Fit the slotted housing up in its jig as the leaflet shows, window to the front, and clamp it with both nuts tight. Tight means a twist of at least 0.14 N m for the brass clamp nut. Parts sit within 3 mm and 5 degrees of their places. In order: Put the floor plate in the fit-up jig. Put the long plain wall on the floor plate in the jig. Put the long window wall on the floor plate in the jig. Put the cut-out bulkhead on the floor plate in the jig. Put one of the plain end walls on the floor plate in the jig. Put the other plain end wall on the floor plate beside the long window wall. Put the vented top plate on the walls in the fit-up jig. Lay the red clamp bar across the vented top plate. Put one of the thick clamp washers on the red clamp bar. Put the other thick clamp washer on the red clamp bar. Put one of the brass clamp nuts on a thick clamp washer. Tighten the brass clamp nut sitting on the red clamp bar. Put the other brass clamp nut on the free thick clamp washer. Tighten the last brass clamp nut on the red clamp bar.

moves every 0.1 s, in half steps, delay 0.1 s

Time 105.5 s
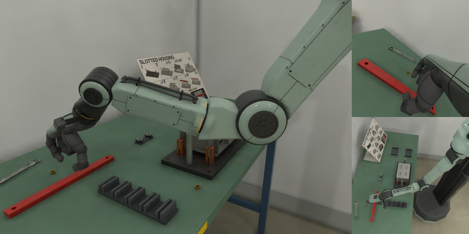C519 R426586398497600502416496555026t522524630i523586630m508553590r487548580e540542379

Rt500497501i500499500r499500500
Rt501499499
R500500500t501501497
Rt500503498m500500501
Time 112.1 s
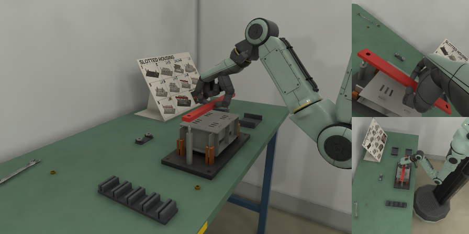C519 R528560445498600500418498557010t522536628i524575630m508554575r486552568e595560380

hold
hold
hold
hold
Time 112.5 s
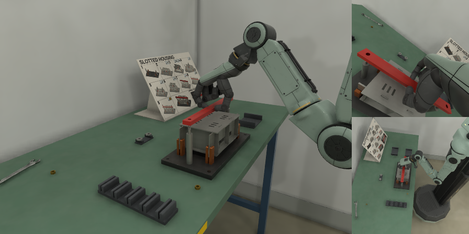C519 R527561445498600499417499555010t522536628i524575630m508554575r486552568e595560380

R500504500
R501514499
R501520499
R501518499
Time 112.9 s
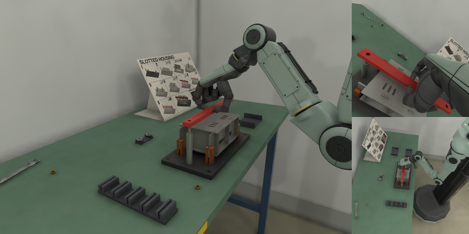C519 R527565445498600499417499555010t522536628i524575630m508554575r486552568e597560378

R501518499
R500516500
R500508500
hold
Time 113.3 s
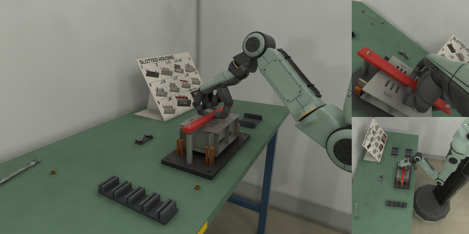C519 R527569445498600499417499555010t522536628i524575630m508554575r486552568e598560375

hold
hold
R501500499t501508497i501492497
Rt501500500i500499500
R501498499499500501500t500499500i500501500
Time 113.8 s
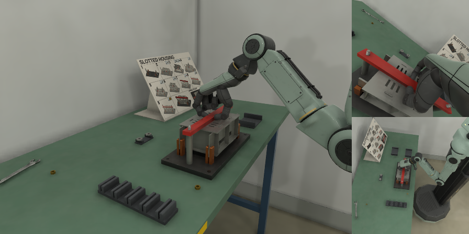C519 R527569445497600499417498555010t522536628i524576631m508554575r486552568e599560375

hold
R500500500t500499499i500501499
Rt500498499
Rt500494500i500505499m500500501r500500501
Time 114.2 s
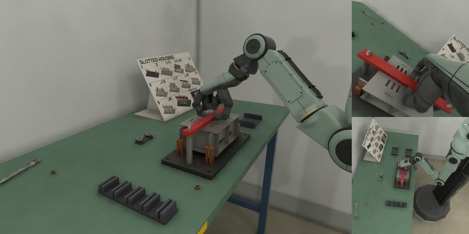C519 R527569445497600498417498555014t522533628i524578630m508554575r486552568e599560375

Ri499506500m500499506r500498505
Rt500498500i499504500m500499507r501497508
Rm500500507r501497508
R500490500t500501500m500500507r500499506
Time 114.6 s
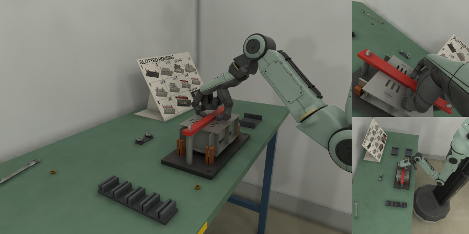C519 R527569445497600498417498555020t522529628i523583630m508553583r487549576e598560375

R500472500m500499506
R500458500m500499504r500500502
R500454500m500500502
R500464500
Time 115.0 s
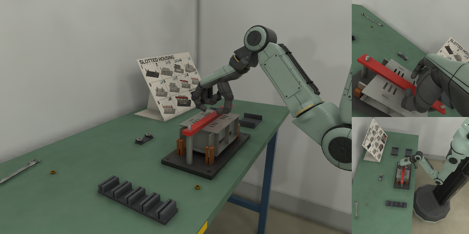C519 R527561445497600499417498556019t522530628i523583630m508552589r487548579e595560379

R500482500m500500501
hold
hold
R480500506500490500500
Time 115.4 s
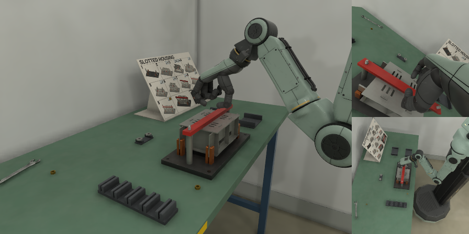C519 R528559445497600498417498556019t522530628i523583630m508552590r487548579e594560381

R459502510500480500500
R436508516501470501500
R421514520501462501500
R412518520501458501500
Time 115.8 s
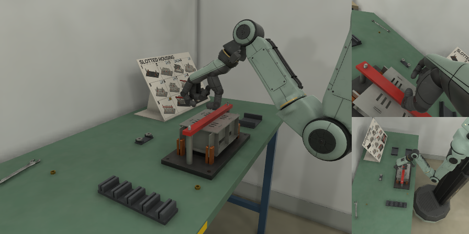C519 R515561448497600498407498536019t522530628i523583630m508552590r487548579e587558390

R408524521501454504500
R408530521501454504500
R411534521501456504500
R414536521501456504500
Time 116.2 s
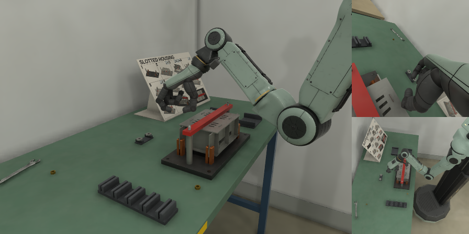C519 R495567452497600498400497502019t522530628i523583630m508552590r487548579e575554402

R417538521503456503500
R419536518503460503500
R425534516501462504500
R434536516501466504500
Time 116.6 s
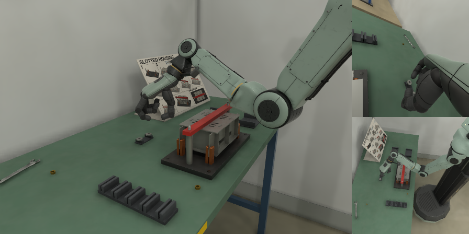C519 R477575457497600497404496471019t522530628i523583630m508552590r487548579e563546413

R441538514501470504500
R446540514501472504500
R462540510501480501500
R479540504501490501500
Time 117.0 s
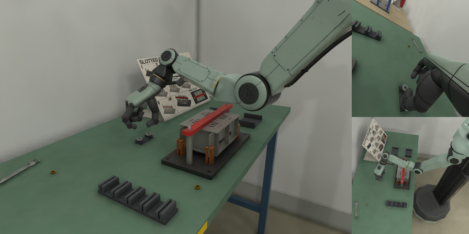C519 R465585460496600497413495451019t522530628i523583630m508552590r487548579e553537420

R490526501501496501500
hold
hold
hold
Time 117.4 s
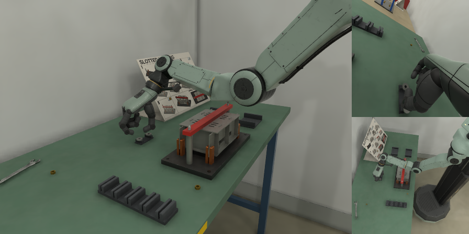C519 R464587460496600497413495450019t522530628i523583630m508552590r487548579e552536421

R501512499501500501500
R501524499
R501524499
R500518500
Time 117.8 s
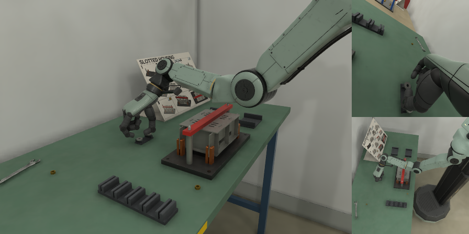C519 R464591459495600498413495450019t522530628i523583630m508552590r487548579e552537420

R500518500
R500516500
R500508500
hold
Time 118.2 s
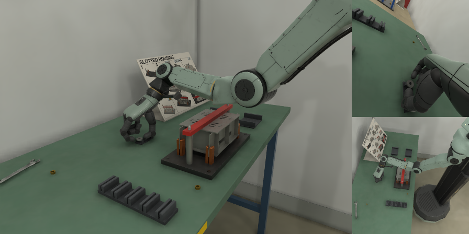C519 R464594460495600498413495450019t522530628i523583630m508552590r487548579e552537420

hold
Rt500503500i500497500
Rt500505500i500495500
hold
Ri501495500
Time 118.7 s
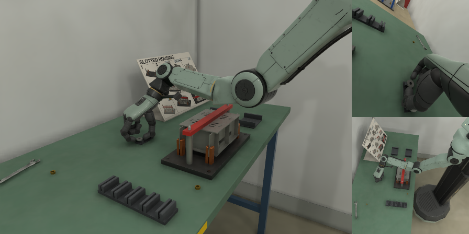C519 R464594460495600498413495450013t522534628i523579630m508552590r487548579e552537420

Ri501495500
Rt500501500
Rt500502500i500495500
Rt500504500
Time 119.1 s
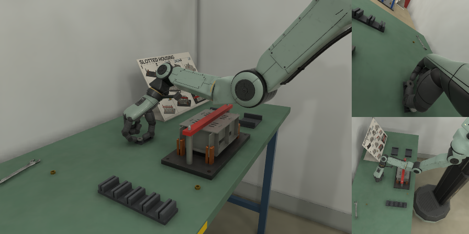C519 R464594459495600498413495450009t522535629i524574630m508552590r487548579e552537420

Rt500500499i500500499
Rt500502499i500498499m500500498r500500498
Ri500497498m500500496r500500496
Rt500503499
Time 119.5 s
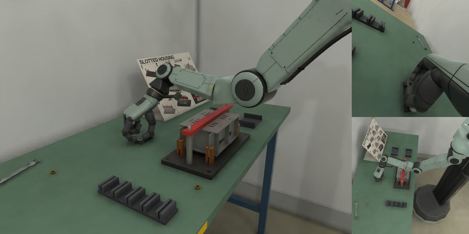C519 R464594459495600498413495450007t522536628i524573630m508553587r487548577e552537420

Rt500503499i500497499m500500496r500500496
Rm500500496r500500497
Rm500500496r500500497
R500500500m500500496r500501497
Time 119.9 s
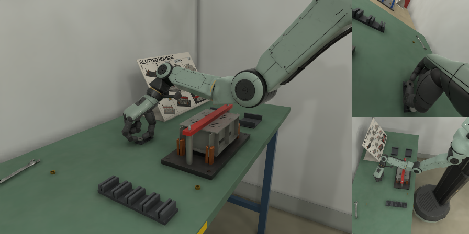C519 R465594459495600498413495450007t522537628i524573630m508553582r487548573e552537420

R500498500
R503486497499502501500i501496499m500501497r500501498
R508470494499504501500
R517458486500508500500t501503499r500501499
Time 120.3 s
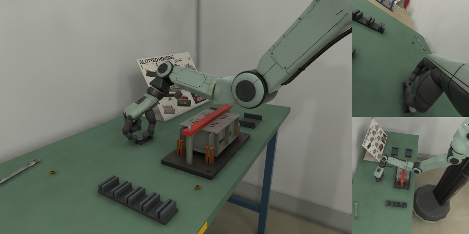C519 R466589459495600497412494452007t522537628i524572631m508554578r487550570e554538419

R527452476500514500500
R535450470500518500500
R540450466500520500500
R544450462499522499500
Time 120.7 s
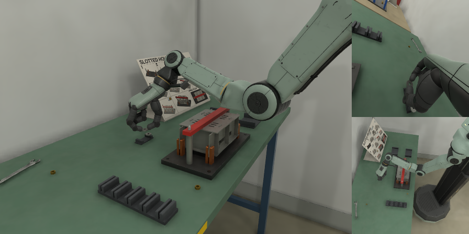C519 R472579453494600499407494463007t523537628i524572631m508554578r487550570e562546411

R548450458499524499500
R552450453499526499500
R557452446499528499500
R559456441499530499500
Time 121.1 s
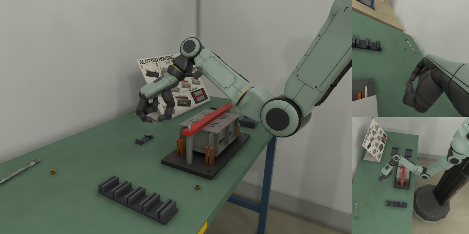C519 R486567441493600500401494486007t523537628i524572631m508554578r487550570e571553401

R562462435499530499500
R564468431497530497500
R564474428497530497500
R562480426499530499500
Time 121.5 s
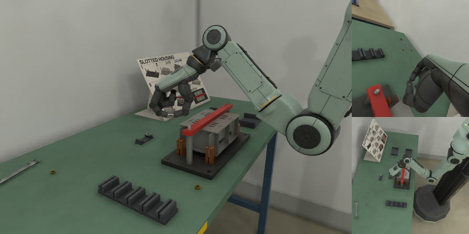C519 R498561428494600501400494506007t523537628i524572631m508554578r487550570e584558387

R557486432499528499500
R544498448499520499500
R528508466499512499500
R513508484500506497500
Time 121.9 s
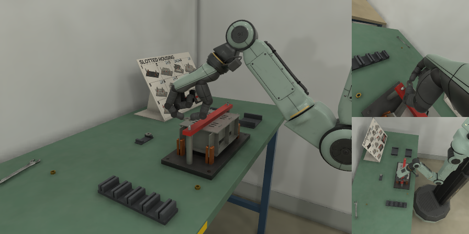C519 R508560417494600501403494522007t523537628i524572631m508554578r487550570e595560377

hold
hold
hold
R500508500
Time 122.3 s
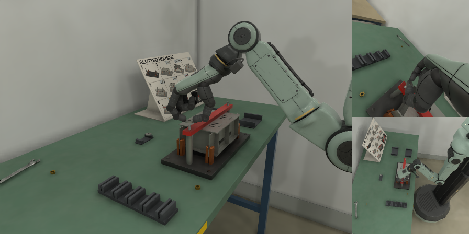C519 R508560416495600502403495523007t523537628i524572631m508554578r487550570e596560377

R499518501
R499520501
R500516500
R500516500
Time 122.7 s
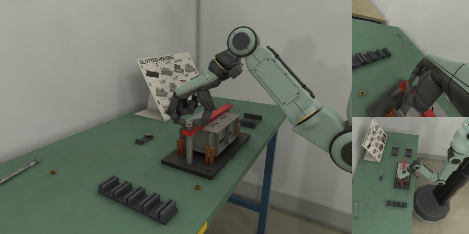C519 R508564416495600501403495523007t523537628i524572631m508554578r487550570e598560375

R500514500
R500510500
R500504500
hold
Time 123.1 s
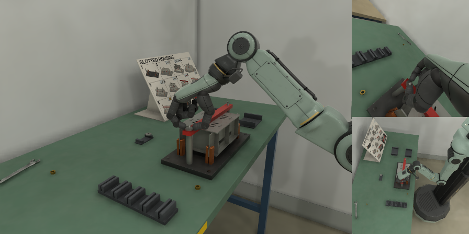C519 R508566416495600501403495523007t523537628i524572630m508554578r487550570e599560374

hold
Rt499502500i500498499
Rt500501500i500499500
Rt500499500i500501500
hold
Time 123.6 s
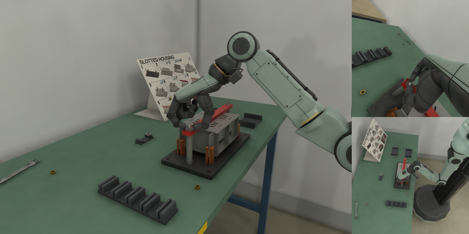C519 R508566416495600501403495523007t523537629i524572631m508554578r487550570e599560374

Rt500498500i500502500
R500500500i500502500
Rt500494500i499505500m500500501
Rt500492502i499507500m500499505r500499505
Rt500495500i499506500m500499508r500499507
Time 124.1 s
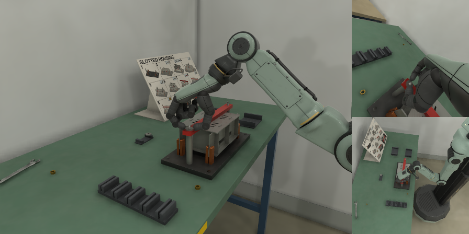C519 R508566416495600501403495523016t523531629i524578630m508553580r487550571e599560374

Rt500498500m500500507r500499507
R500492500t500501499m500500506r500499505
R500478500t500502500
R500468500
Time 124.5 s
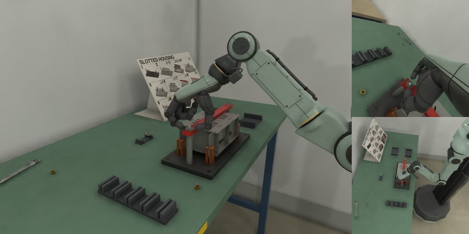C519 R508565416495600502403495523019t522529628i523581630m508553588r487549578e598560375

R500466500m500500501r500500501
R500474500t500501500
R500488500
hold
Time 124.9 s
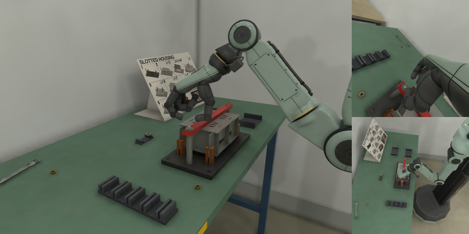C519 R508559416495600502403495523017t522531629i523582630m508552589r487548580e595560378

hold
R489504517500494500500t500499500i500501500
R476508535500486500500
R463516554499480501500
